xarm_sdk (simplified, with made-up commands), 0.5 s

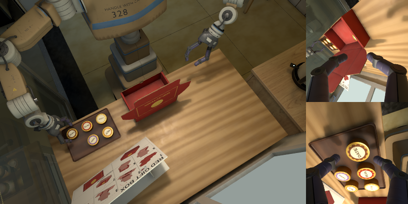R 413 -533 854, 17 16 -97, -93 36 -10, 68, tips 0 -43 146, 0 42 147. L 433 135 1003, 12 -66 -74, 53 67 -51, 39, tips 0 28 146, 0 -27 146. Base. Camera 785 -264 1808, -31 16 -94, 49 87 -1
right.set_servo_cartesian([412.7, -532.6, 854.0, -173.9, 12.1, -109.9])
right.set_gripper_position(456)
right.move_thumb(0.0, -42.8, 146.1)
right.move_index(0.0, 41.5, 146.8)
left.set_servo_cartesian([433.0, 134.7, 1002.8, -145.5, 25.7, 158.1])
left.set_gripper_position(260)
left.move_thumb(0.0, 28.1, 145.9)
left.move_index(0.0, -27.1, 146.2)
base.move(0.0, 0.0, 0.0)

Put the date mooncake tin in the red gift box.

right.set_servo_cartesian([413.3, -537.4, 823.3, -174.0, 12.1, -109.9])
right.set_gripper_position(244)
right.move_thumb(0.0, -32.6, 145.3)
right.move_index(0.0, 30.6, 145.9)
left.set_servo_cartesian([433.2, 134.7, 1002.7, -145.4, 25.7, 158.2])
left.set_gripper_position(258)
left.move_thumb(0.0, 28.4, 146.1)
left.move_index(0.0, -26.9, 146.2)
base.move(0.0, -0.1, 0.0)
